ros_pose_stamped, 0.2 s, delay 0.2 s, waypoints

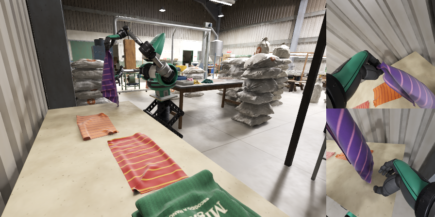R 391 -242 1014, -6 69 -72, 100 8 0, 46, tips 15 17 125, 21 77 125, 4 77 125, -12 77 122, -28 79 110. L 487 -32 1352, 33 1 -94, -94 -2 -33, 0, tips 12 -46 123, 22 -51 126, 4 -52 125, -12 -47 122, -27 -49 110. Base. Camera 773 1426 1268, -47 -83 -29, -87 49 1
right_pose: {position: {x: 0.3907, y: -0.2416, z: 1.0139}, orientation: {x: -0.627, y: -0.683, z: -0.255, w: 0.276}}
right_gripper: {position: 0.0457}
right_thumb: {thumb_x: 0.0150, thumb_y: 0.0166, thumb_z: 0.1245}
right_index: {index_x: 0.0209, index_y: 0.0773, index_z: 0.1253}
right_middle: {middle_x: 0.0038, middle_y: 0.0772, middle_z: 0.1254}
right_ring: {ring_x: -0.0121, ring_y: 0.0769, ring_z: 0.1220}
right_little: {little_x: -0.0279, little_y: 0.0793, little_z: 0.1097}
left_pose: {position: {x: 0.4866, y: -0.0322, z: 1.3519}, orientation: {x: -0.705, y: 0.689, z: -0.118, w: 0.120}}
left_gripper: {position: 0.0000}
left_thumb: {thumb_x: 0.0120, thumb_y: -0.0462, thumb_z: 0.1230}
left_index: {index_x: 0.0215, index_y: -0.0508, index_z: 0.1258}
left_middle: {middle_x: 0.0037, middle_y: -0.0517, middle_z: 0.1254}
left_ring: {ring_x: -0.0124, ring_y: -0.0466, ring_z: 0.1220}
left_little: {little_x: -0.0272, little_y: -0.0491, little_z: 0.1095}
base: {forward: 0.0000, left: 0.0000, turn_left: 0.000}

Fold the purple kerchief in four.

right_pose: {position: {x: 0.3908, y: -0.2405, z: 1.0136}, orientation: {x: -0.626, y: -0.681, z: -0.259, w: 0.277}}
right_gripper: {position: 0.0459}
right_thumb: {thumb_x: 0.0150, thumb_y: 0.0157, thumb_z: 0.1244}
right_index: {index_x: 0.0208, index_y: 0.0777, index_z: 0.1254}
right_middle: {middle_x: 0.0038, middle_y: 0.0764, middle_z: 0.1250}
right_little: {little_x: -0.0279, little_y: 0.0795, little_z: 0.1096}
left_pose: {position: {x: 0.4737, y: -0.0265, z: 1.3642}, orientation: {x: -0.698, y: 0.695, z: -0.122, w: 0.120}}
left_gripper: {position: 0.0001}
left_thumb: {thumb_x: 0.0206, thumb_y: -0.0805, thumb_z: 0.1028}
left_index: {index_x: 0.0182, index_y: -0.0290, index_z: 0.1142}
left_middle: {middle_x: 0.0049, middle_y: -0.0403, middle_z: 0.1194}
left_ring: {ring_x: -0.0124, ring_y: -0.0475, ring_z: 0.1220}
left_little: {little_x: -0.0272, little_y: -0.0490, little_z: 0.1095}
base: {forward: 0.0000, left: -0.0001, turn_left: 0.000}
